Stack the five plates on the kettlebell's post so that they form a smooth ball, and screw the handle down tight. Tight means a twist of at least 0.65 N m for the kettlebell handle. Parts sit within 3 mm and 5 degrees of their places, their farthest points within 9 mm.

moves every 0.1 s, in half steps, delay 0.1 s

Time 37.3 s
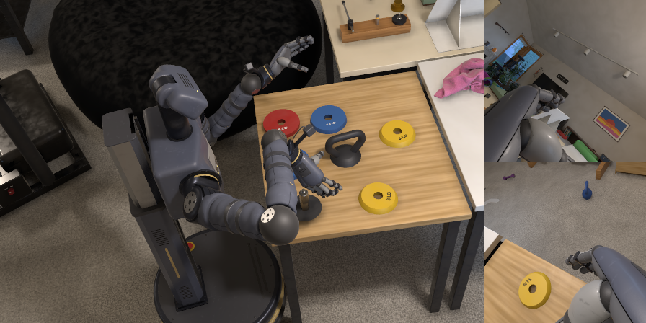C549 R514843528553567552532541415096t515488623i521606624m504606625r487607622l472604602e479790448 L508829647595486471478538410096t515512623i521394624m504394625r487393622l472396602e404907637

hold
R500498500 L500498500
R500490500e500490500 L500490500e500490500
R500480500e500480500 L500480500e500480500
R500472500e500470500 L498472500e498470498
R500466500e500464500 L498464500e498464500
R500456500e500458500 L500456500e502458502
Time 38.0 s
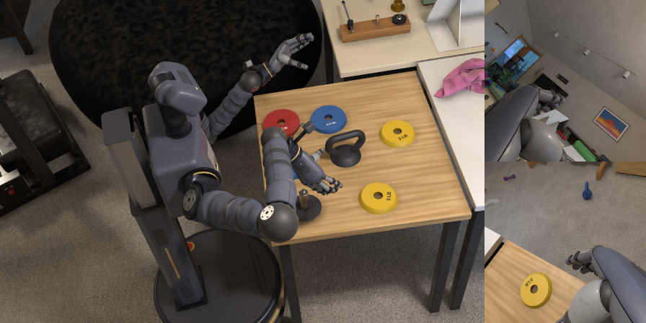C549 R514839528553567552532541415096t515488623i521606624m504606625r487607622l472604602e478786448 L508825647595486471478538410096t515512623i521394624m504394625r487393622l472396602e404903637

R500448500e498456500 L500448500e507456505
R500450500e498456500 L500450500e506456503
R498454500e500456500 L500454500e504456503
R498458500e500458500 L500458500e500458500
R500458500e500458500 L500458500e500458500
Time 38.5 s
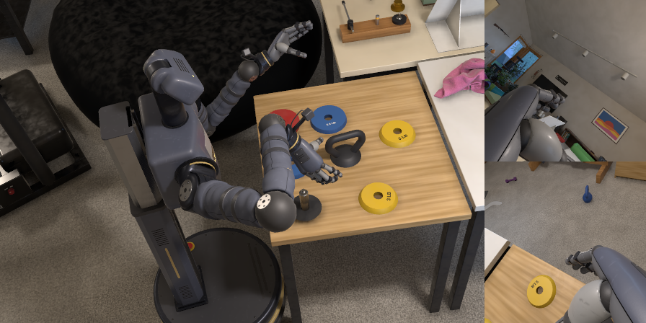C549 R514826528553567552532541414096t515488623i521606624m504606625r487607622l472604602e478775448 L508813647595486471478538410096t515512623i521394624m504394625r487393622l472396602e406891638

R500458500e500458500 L500458500e500458500
R500460500e500458500 L500460500e498458498
R500458500e500458500 L500458500e498458498
R500456500e500458500 L498456500e500456500
R500458500e500458500 L498458500e500458500
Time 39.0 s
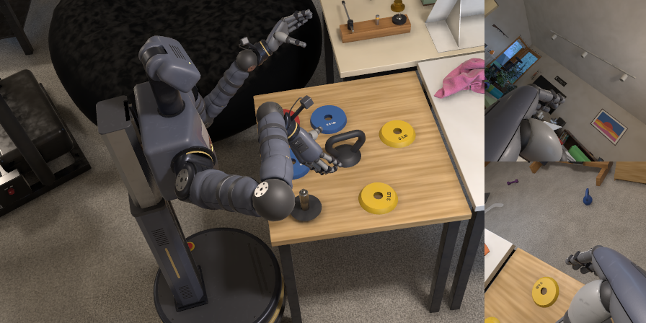C549 R514815528553567552532541415096t515488623i521606624m504606625r487607622l472604602e478763448 L508801647595486471478538410096t515512623i521394624m504394625r487393622l472396602e406880638

R500458500e500458500 L500458500e500460500
R500460500e500458500 L500460500e500458500
R500458500e500458500 L500458500e500458500
R500456500e500458500 L500456500e502458500
R500458500e502458500 L500458500e500458498
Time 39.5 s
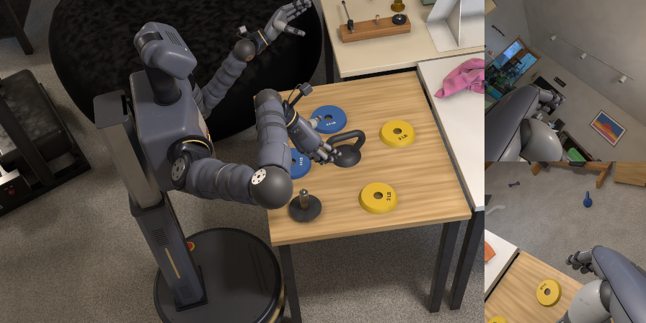C549 R514804528552567552532541415096t515488623i521606624m504606625r487607622l472604602e478752448 L508790647595486471478538410096t515512623i521394624m504394625r487393622l472396602e406869638

R500458500e500458500 L500458500e498458500
R498460500e500458500 L500458500e498458500
R500458500e500458500 L500458500e500458500
R500458500e500458500 L500458500e500458500
R500456500e500458500 L500458500e500458500
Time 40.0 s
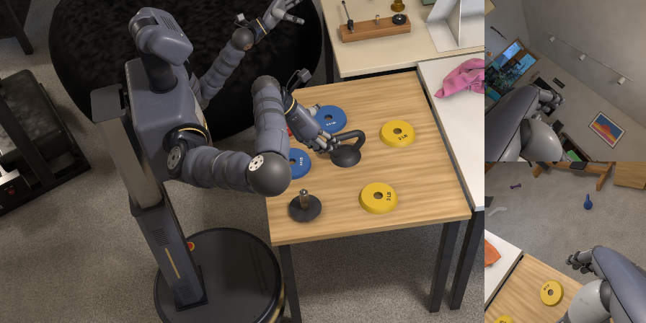C549 R514792528553567552532541415096t515488623i521606624m504606625r487607622l472604602e478740448 L508778647595486471478538410096t515512623i521394624m504394625r487393622l472396602e406857638

R500460500e500458500 L500460500e498458498
R500460500e502458500 L498460500e498458498
R498464500e502460500 L498464500e495460495
R500470500e504462501 L500470500e491462493
R500480500e504474501 L500480500e495474495
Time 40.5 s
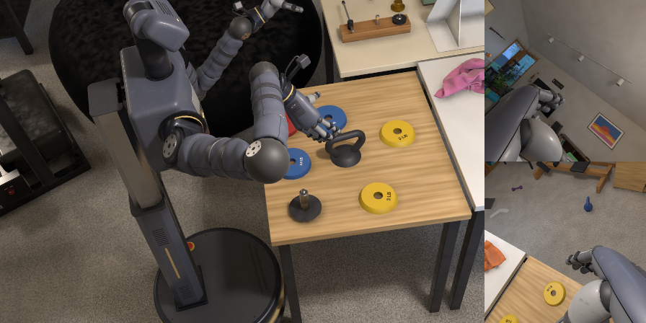C549 R514781528553567552532541415096t515488623i521606624m504606625r487607622l472604602e478729448 L507768647595486471478538410096t515512623i521394624m504394625r487393622l472396602e405846637

R500490500e502488500 L500490500e498488498
hold
hold
hold
hold
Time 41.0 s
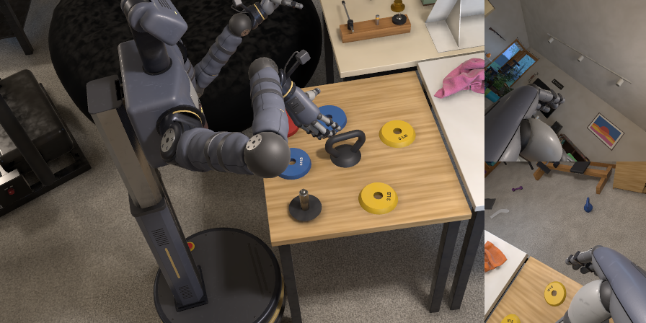C549 R514779528552567552532541415096t515488623i521606624m504606625r487607622l472604602e479726449 L508765647595486471478538410096t515512623i521394624m504394625r487393622l472396602e404842636

B500500499
B500500492
B500500480
L500498498 B500500465
R499500496 L501498494 B500500452
L501498494 B500500442
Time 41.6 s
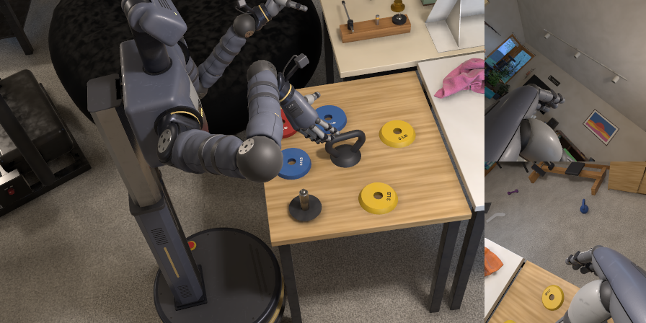C549 R513779522555568549528541413096t515488623i521606624m504606625r487607622l472604602e473726444 L513765642593486466473538412096t515512623i521394624m504394625r487393622l472396602e409842636

R499500496 L501498496 B500500434
B500500429
L500500500 B500500425
B500500424
B500500426
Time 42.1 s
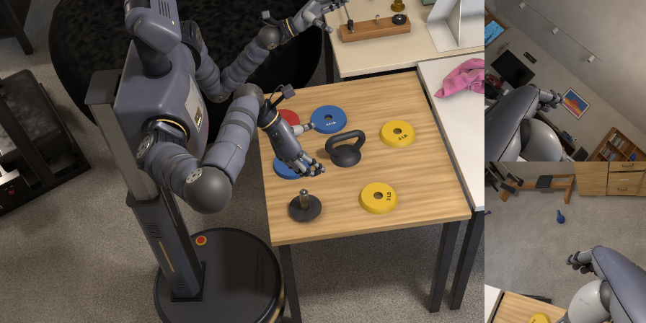C549 R503779493566567534505541409096t515488623i521606624m504606625r487607622l472604602e445726428 L532765609581486444452538421096t515512623i521394624m504394625r487393622l472396602e431843629

B500500431
B500500439
B500500448
B500500459
B500500472
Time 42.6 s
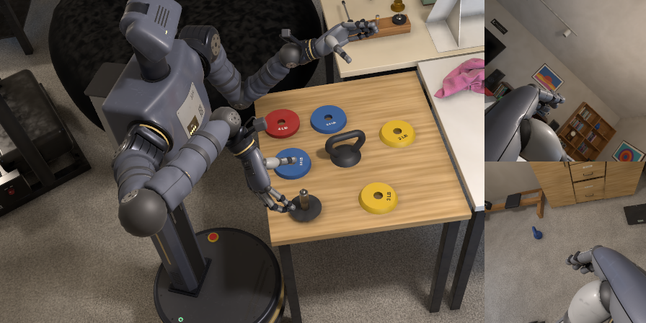C549 R486779469572567517483541410096t515488623i521606624m504606625r487607622l472604602e414726419 L543765573565486426434538435096t515512623i521394624m504394625r487393622l472396602e449843618

R502498502 L499500504 B500500486
L501500506 B495500497
B482500501
R497498504 B467500501
B458500500
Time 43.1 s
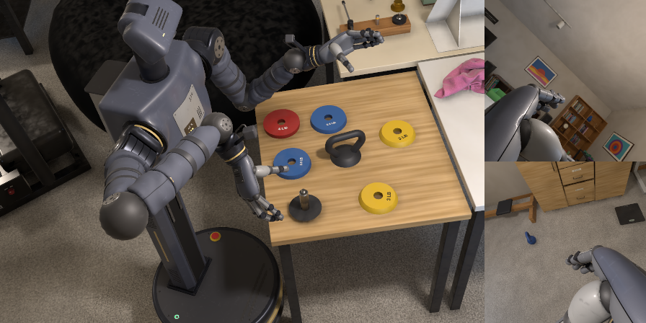C549 R481779465572568513478541411096t515488623i521606624m504606625r487607622l472604602e405726420 L543766567561487422431538439096t515512623i521394624m504394625r487393622l472396602e450842617

B459500500
L492496501 B469500500
B486500499
B498500490
B502500477
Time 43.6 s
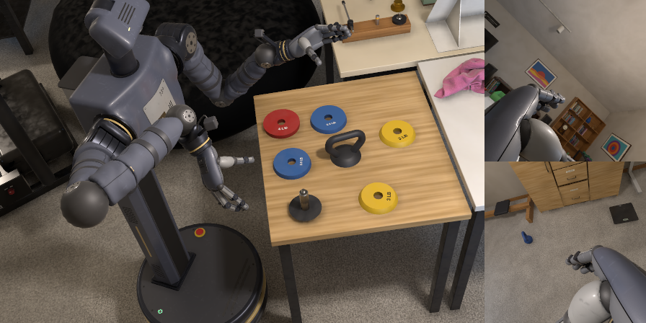C549 R461777473573567513478541411096t515488623i521606624m504606625r487607622l472604602e389726426 L523764575561485422431539439096t515512623i521394624m504394625r487393622l472396602e434842623

B501500468
L488494498 B500500473
hold
R497498504 L495498505
hold
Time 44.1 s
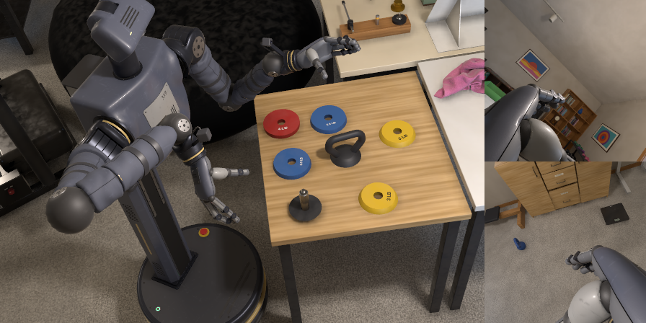C549 R456778464574567507471541413096t515488623i521606624m504606625r487607622l472604602e379726425 L526764561555486417426539445096t515512623i521394624m504394625r487393622l472396602e440843618

hold
L502500498
hold
hold
hold
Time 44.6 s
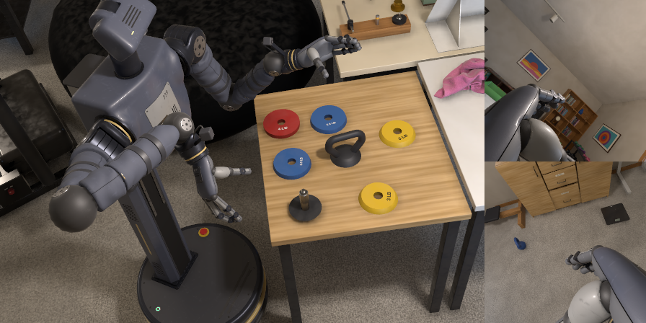C549 R457779465573567507471541413096t515488623i521606624m504606625r487607622l472604602e379726426 L527765562555486418426538444096t515512623i521394624m504394625r487393622l472396602e440842619

hold
hold
L499510496502500502500t500495501i500505501m500506500r500506500l500504502
L497524491t500489501i500512501m500512500r500512500l500509505
L496550485503498507500t500489501i500513501m500512500r500512500l500508504
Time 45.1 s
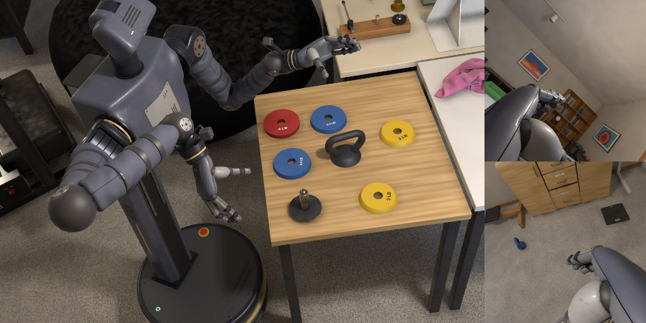C549 R457779465573567507471541413096t515488623i521606624m504606625r487607622l472604602e379726426 L527766562555487418426538444096t515511623i521395625m504395625r487394622l472396603e439843618

L499574480507496509500t500487500i500512500m500512500r500512500l500506503
L498596473508496513500t500488500i500511500m500512500r500512500l501508503
L494608471510496516500t500488500i500511500m500512500r500512500l501508503e427514475
L488614470511494518500t500488500i500511500m500512500r500512500l501510502e425510474
L484614473513494520500t500489500i500504500m500502500r500505500l500508500e425506472
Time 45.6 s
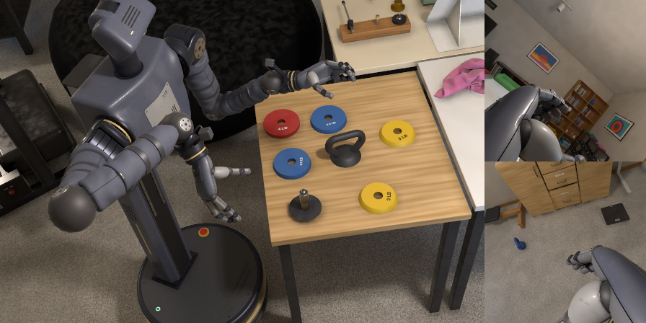C549 R457779465573567507471541413096t515488623i521606624m504606625r487607622l472604602e379726426 L526787556558497419424534444062t515492624i521416626m504415625r488415622l473409609e424847612

L480614475515494523500t500499500i500502500m500502500r500502500l500501500e426502468
L475614478515494523500t500498500i500503500m500502500r500502500l499504500e428498469
L469612481516494525500t501483497i500512498m500508499l500504500e430496471
L464610482518492527500t500499500i500502500m500503500l500502500e441492489
L458608485518492529500i500498500l500501499e457490518
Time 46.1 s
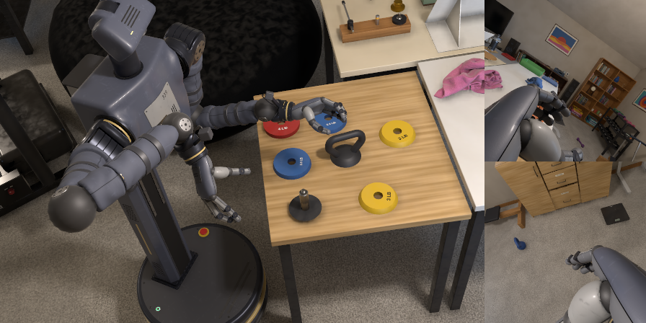C549 R457779465573567507471541413096t515488623i521606624m504606625r487607622l472604602e379726426 L520819550561520424422526444043t515481624i521425625m504422625r488422622l472419610e404847604

L451606492519490531500e472490540
L444600497521490534500e487490555
L439596501523490534500e503490561
L435594502523490536500e519492562
L433594502522490538500e532494556
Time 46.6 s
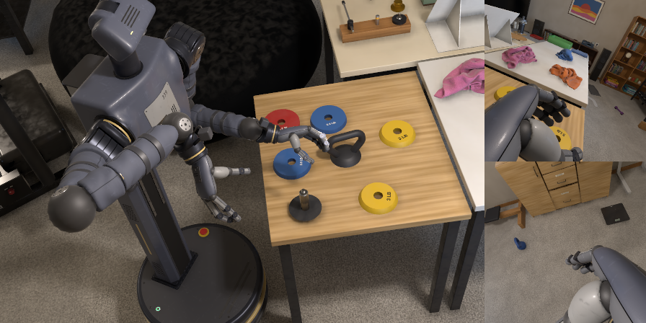C549 R457779465573567507471541413096t515488623i521606624m504606625r487607622l472604602e379726426 L506848548558551436421514440046t515484624i521423625m504423625r488422622l472420609e397844613

L433594502524490538500e542496545
L437592502525490536500e529500519
L454588495520492529500e528506500
L476578486513494522500e526510486
L494556485e519508483
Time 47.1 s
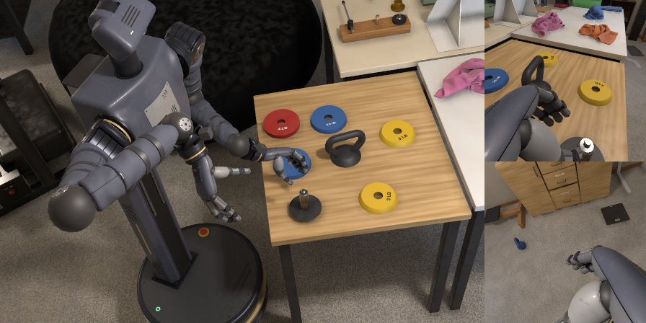C549 R457779465573567507471541413096t515488623i521606624m504606625r487607622l472604602e379726426 L489874549542578454425502434046t515484624i521423625m504423625r488422622l472420609e405844622

L504532488503500505500
L505514493
hold
hold
hold
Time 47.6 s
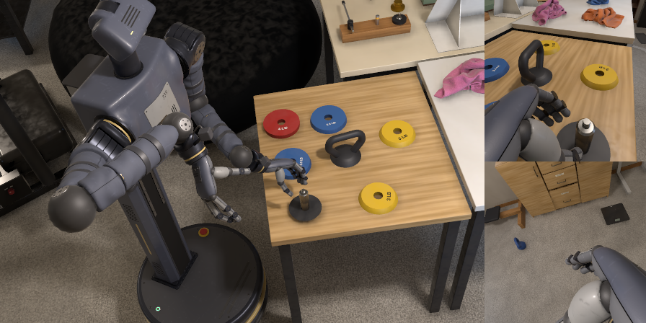C549 R457779465573567507471541413096t515488623i521606624m504606625r487607622l472604602e379726426 L488883547539582458426501433046t515484624i521423625m504423625r488422622l472420609e408845618

L505508497e512502502
L507518491500502502500e526502504
L515532482e539504498
L522544475498504500500e535506485
L525548471e526506476
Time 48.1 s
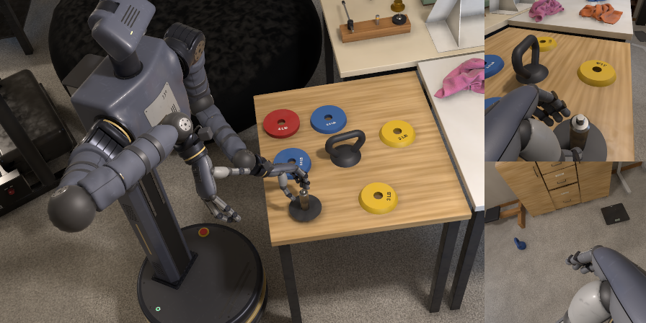C549 R457779465573567507471541413096t515488623i521606624m504606625r487607622l472604602e379726426 L491888544538582457425500434046t515484624i521423625m504423625r488422622l472420609e412845618

L520546473500502500500e521506471
L508532475e518504476
L493518477e514504486
L483506479e515502494
L475502478e518500499
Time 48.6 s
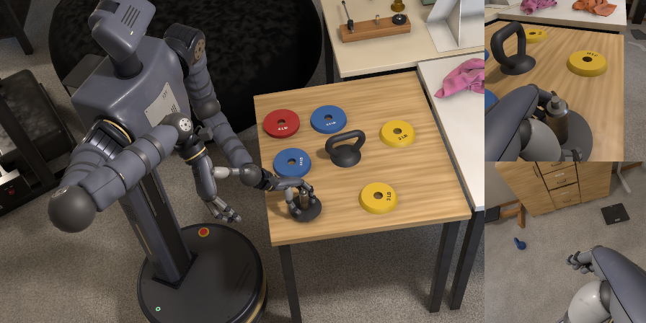C549 R457779465573567507471541413096t515488623i521606624m504606625r487607622l472604602e379726426 L493897537538582456424500435046t515484624i521423625m504421626r488422622l472420609e418847613

L462500470e515500492
L452500458m500507499e497504481
L447504453m500510498r500507500e482506473
L452502456i500502500m500513498r501509499e480504473
L465498464i500502500m500513498r501507499
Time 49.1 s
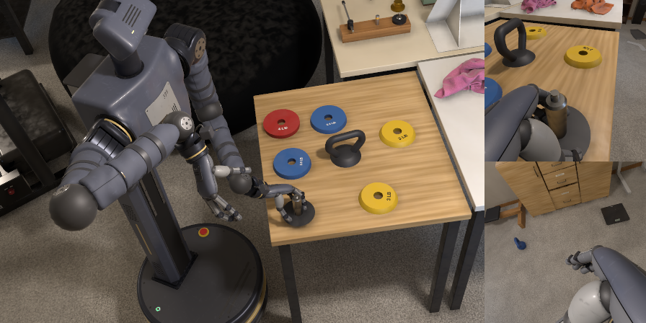C549 R457779466573568507471541413096t515488623i521606624m504606625r487607622l472604602e379726426 L485897531538582457424501434051t515484624i521421625m504415626r487419622l472420609e420847610

L476500474m500514497r501507499
L489496492m500513497
L495490503m500514497r501506499
L494476515m500515497
L486462524r501503500
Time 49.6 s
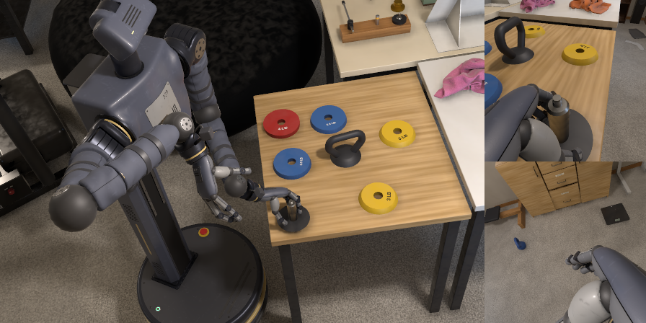C549 R458779465573568507471541413096t515488623i521606624m504606625r487607622l472604602e379726426 L482896528537582456424500435046t515484624i521423625m504422625r488425621l472420609e418848608

L479450531r500497501
L475444533r499496501
L480454525m500499500e491494531
L489470517m500492502
L495486507m500491502r500499500
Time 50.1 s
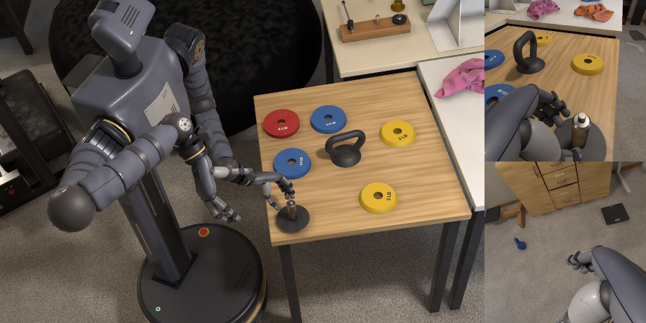C549 R457779465574567507471541413096t515488623i521606624m504606625r487607622l472604602e379726426 L477883536537582456424500435042t515484624i521423625m504431623r487423622l472420609e414846616

hold
hold
Lm500499500
L502500502t500504500i500496500m500495500r500496500l500497500
L506496513502500500500t500512500i500488500m500487500r500488500l501491500
L512494526506502499500t500520500i500480500m500480500r500480500l500485498
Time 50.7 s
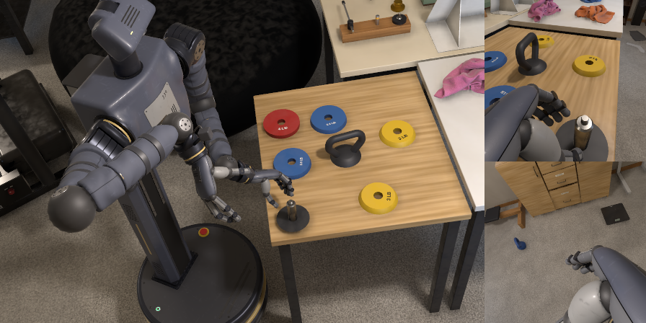C549 R457779465573567507471541413096t515488623i521606624m504606625r487607622l472604602e379726426 L477882537537582456424500435049t515486625i521421625m504421625r487421622l472418609e414846617

L525488550512502498500t500518500i500483500m500482500r500482500l500486497
L535482576516502499500i500489500
L544480596520504499500l500495498e531474572
L550480609525504498500e538464583
L553480614525504496500e535458584
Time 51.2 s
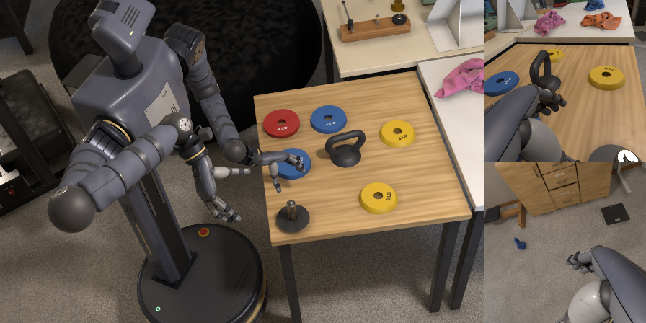C549 R457779465574567507471541413096t515488623i521606624m504606625r487607622l472604602e379726426 L485878556537587468422510438090t515506625i521401626m504401625r487401622l472402606e418842629

L553484614525504496500e534450582
L551490613525504496500e534444580
L553494614525506498500e532436578
L553496614525506498500e529432571
L555498614525504496500e528428565
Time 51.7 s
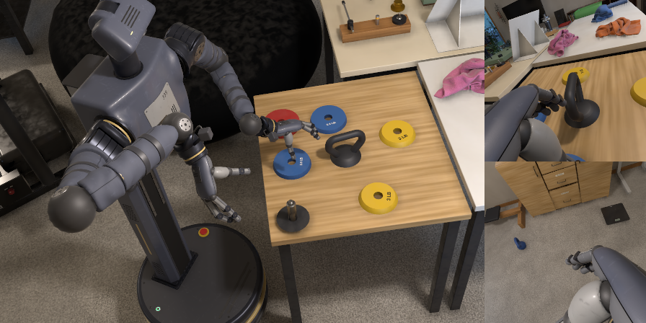C549 R457779465573567507471541413096t515488623i521606624m504606625r487607622l472604602e379726426 L500876587539591486420526446090t515506625i521401626m504401625r487400622l472401605e428828651

L555502614525506496500e530428557
L556506612523506495500e529428551
L556510612523506495500e526432540
L556514612523506495500e524440530
L558520610523508495500e521454519
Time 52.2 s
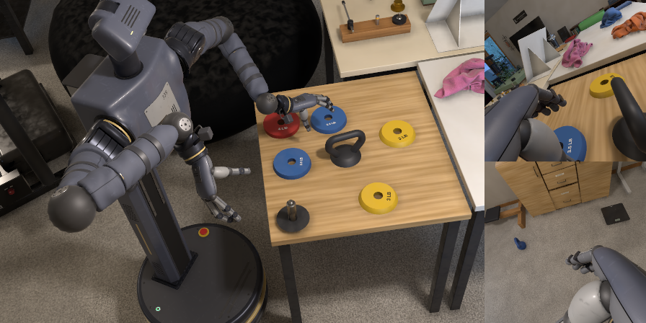C549 R457778465574567507471541413096t515488623i521606624m504606625r487607622l472604602e379726426 L515877618542591504418540458090t515506625i521401626m504401625r487400622l472401605e435808666

L556526606521508495500e517470511
L551532591517506495500e510492502
L542540571515504496500
L526538542
L511530518504502499500
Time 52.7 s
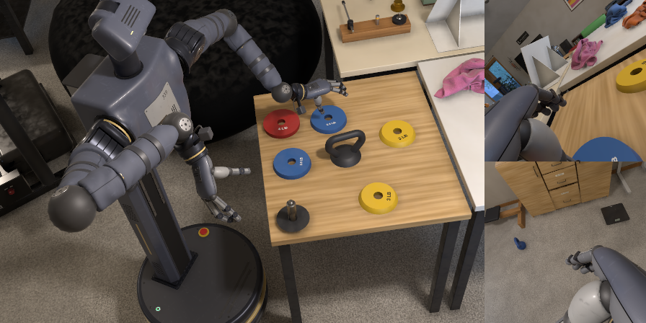C549 R457779465573567507471541413096t515488623i521606624m504606625r487607622l472604602e379726426 L529885643546587516418549470090t515506625i521401626m504401625r487400622l472401605e439803668

L504518503
hold
hold
L500498500
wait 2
L504508501
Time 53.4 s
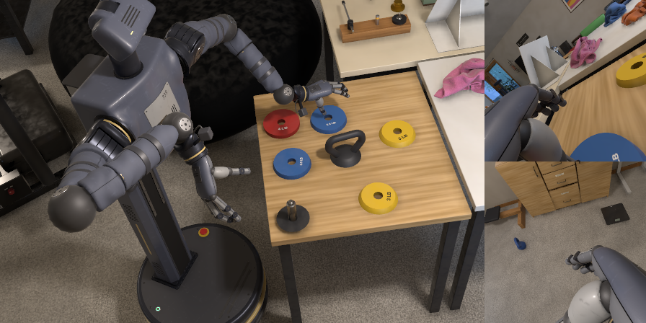C549 R457779465573567507471541413096t515488623i521606624m504606625r487607622l472604602e379726426 L530889644547587516418549471090t515506625i521401626m504401625r487400622l472401605e439806666

L510520504
L513532506
L515538506
L516532502
L519522497500502498500
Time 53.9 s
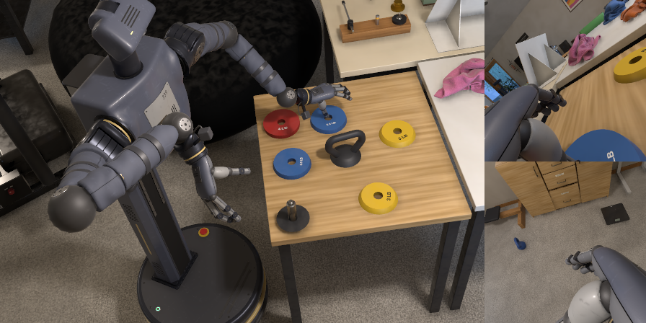C549 R457779465573567507471541413096t515488623i521606624m504606625r487607622l472604602e379726426 L532895645547587516418549471090t515506625i521401626m504401625r487400622l472401605e438812663

L526512490501504496500
L535504485503506494500
L551498482503506494500
L566500480501508494500t505493502e533520467
L566500480501508494500t507491503e535518467
